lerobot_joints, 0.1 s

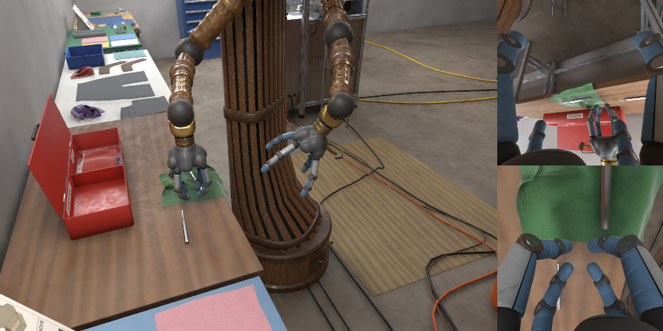R joints -12 -47 69 102 44 -84 -57, -13 -698 903, 0 1 -100, 100 3 0, 40, tips 0 -29 179, 30 0 179, 0 30 179, -30 0 179. L joints -54 48 -37 35 63 -77 -139, 244 -494 943, -53 -20 -82, 79 -46 -40, 195, tips 0 109 179, 110 0 179, 0 -110 179, -110 0 179. Torso joints 602. Base. Camera 654 -1505 1599, -42 75 -51, 88 47 -3
{"right_j1.pos": -12.3, "right_j2.pos": -47.2, "right_j3.pos": 69.5, "right_j4.pos": 101.7, "right_j5.pos": 44.0, "right_j6.pos": -83.8, "right_j7.pos": -56.8, "right_grip.pos": 20, "right_thumb_x.pos": 0.0, "right_thumb_y.pos": -29.5, "right_thumb_z.pos": 178.7, "right_index_x.pos": 29.7, "right_index_y.pos": 0.1, "right_index_z.pos": 179.0, "right_middle_x.pos": 0.1, "right_middle_y.pos": 29.8, "right_middle_z.pos": 179.0, "right_ring_x.pos": -29.8, "right_ring_y.pos": -0.3, "right_ring_z.pos": 178.6, "left_j1.pos": -53.8, "left_j2.pos": 47.6, "left_j3.pos": -36.7, "left_j4.pos": 34.8, "left_j5.pos": 62.6, "left_j6.pos": -76.9, "left_j7.pos": -138.8, "left_grip.pos": 100, "left_thumb_x.pos": 0.0, "left_thumb_y.pos": 109.4, "left_thumb_z.pos": 179.1, "left_index_x.pos": 109.7, "left_index_y.pos": 0.1, "left_index_z.pos": 179.0, "left_middle_x.pos": 0.0, "left_middle_y.pos": -110.0, "left_middle_z.pos": 179.1, "left_ring_x.pos": -109.9, "left_ring_y.pos": 0.0, "left_ring_z.pos": 179.1, "t1.pos": 601.6, "forward.pos": 0.0, "left.pos": 0.0, "turn_left.pos": 0.0}

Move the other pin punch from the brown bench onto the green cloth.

{"right_j1.pos": -18.4, "right_j2.pos": -46.2, "right_j3.pos": 74.1, "right_j4.pos": 97.6, "right_j5.pos": 44.1, "right_j6.pos": -84.0, "right_j7.pos": -54.9, "right_grip.pos": 20, "right_thumb_x.pos": 0.0, "right_thumb_y.pos": -29.6, "right_thumb_z.pos": 178.7, "right_index_x.pos": 29.8, "right_index_y.pos": 0.1, "right_index_z.pos": 178.9, "right_middle_x.pos": 0.1, "right_middle_y.pos": 29.9, "right_middle_z.pos": 179.0, "right_ring_x.pos": -29.9, "right_ring_y.pos": -0.3, "right_ring_z.pos": 178.6, "left_j1.pos": -53.9, "left_j2.pos": 47.7, "left_j3.pos": -36.6, "left_j4.pos": 34.6, "left_j5.pos": 62.6, "left_j6.pos": -76.9, "left_j7.pos": -138.9, "left_grip.pos": 100, "left_thumb_x.pos": 0.0, "left_thumb_y.pos": 109.3, "left_thumb_z.pos": 179.1, "left_index_x.pos": 109.6, "left_index_y.pos": 0.1, "left_index_z.pos": 179.1, "left_middle_x.pos": 0.0, "left_middle_y.pos": -109.9, "left_middle_z.pos": 179.2, "left_ring_x.pos": -109.8, "left_ring_y.pos": 0.0, "left_ring_z.pos": 179.2, "t1.pos": 601.6, "forward.pos": -0.1, "left.pos": 0.0, "turn_left.pos": 0.0}
